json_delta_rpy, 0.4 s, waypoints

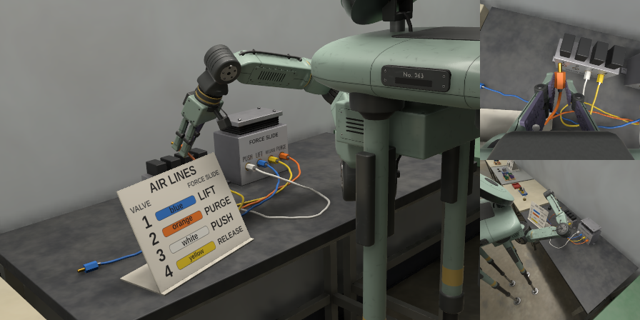R 673 156 200, 53 15 -84, 27 -96 -1, 18. Base. Camera -536 954 593, 75 -60 -29, -64 -77 -7

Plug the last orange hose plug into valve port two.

{"arm": {"position": {"x": 14.5, "y": -31.6, "z": -112.0}, "rotation": {"roll": -5.1, "pitch": 17.5, "yaw": -11.8}, "grip": 0.00}, "base": {"forward": 0.2, "left": 0.0, "turn_left": 0.0}}
